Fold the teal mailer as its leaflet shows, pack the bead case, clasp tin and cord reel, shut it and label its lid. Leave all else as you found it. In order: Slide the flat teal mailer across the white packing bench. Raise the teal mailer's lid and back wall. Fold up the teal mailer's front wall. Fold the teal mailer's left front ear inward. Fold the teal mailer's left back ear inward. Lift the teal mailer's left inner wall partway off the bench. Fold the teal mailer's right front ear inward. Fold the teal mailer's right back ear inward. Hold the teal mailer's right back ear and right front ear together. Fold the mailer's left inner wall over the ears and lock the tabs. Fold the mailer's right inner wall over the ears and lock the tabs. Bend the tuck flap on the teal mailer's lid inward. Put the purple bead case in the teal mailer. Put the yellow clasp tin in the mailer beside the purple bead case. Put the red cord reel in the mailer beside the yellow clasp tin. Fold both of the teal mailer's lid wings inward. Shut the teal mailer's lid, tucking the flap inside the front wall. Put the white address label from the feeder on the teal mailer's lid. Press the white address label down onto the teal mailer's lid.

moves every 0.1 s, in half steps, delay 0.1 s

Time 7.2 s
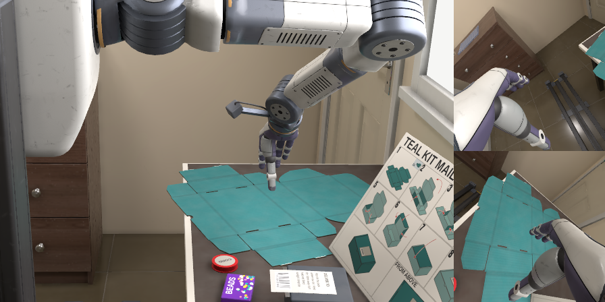C521 R526640583500600500491500600096t515488623i521606624m504606625r487607622l472604602e561544500 L423607622500600500509500400096t515512623i521394624m504394625r487393622l472396602e354573556

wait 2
R502502499
R504502496501502497500
R507504492503504496500
R509506491503504496500e501534466
R508510489504504494500e499542462
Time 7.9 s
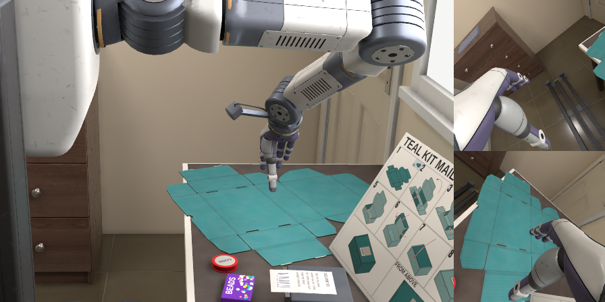C521 R526641582501600501493499600096t515488623i521606624m504606625r487607622l472604602e561546497 L423607622500600500509500400096t515512623i521394624m504394625r487393622l472396602e354573556

R505514488504506494500e496556455
R500516487504506494500e490566453
R496518487502506495500e484576450
R488518488502506495500e476586452
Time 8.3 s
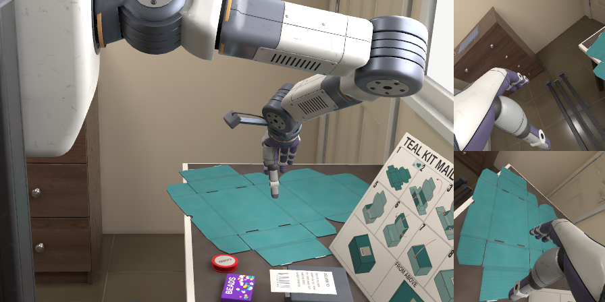C521 R528643580505600503496497600096t515488623i521606624m504606625r487607622l472604602e560557489 L423607622500600500509500400096t515512623i521394624m504394625r487393622l472396602e354573556

R476520492503506496500e466598454
R462522496503504496500e457602463
R452520502503504496500e446606471
R438516506e435608481
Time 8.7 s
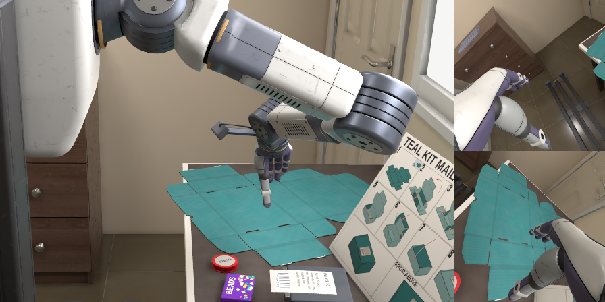C521 R523647578508600504500496600096t515488623i521606624m504606625r487607622l472604602e554576480 L423607622500600500509500400096t515512623i521394624m504394625r487393622l472396602e354574556

R427510511503502501500e426606490
R417506516501500502500e416606501
R412496521502498504500e410598511
R407490524500496504500e405590520
